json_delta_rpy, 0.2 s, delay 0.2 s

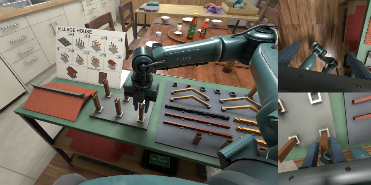R 404 -191 100, 0 1 -100, -67 -75 0, 29. L 410 312 278, 1 1 -100, 58 -82 0, 110. Base. Head -26 43. Camera 104 -36 499, 66 -32 -68, -44 -90 0

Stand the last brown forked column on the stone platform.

{"right": {"position": {"x": -0.1, "y": 0.1, "z": 20.8}, "grip": 0.31}}
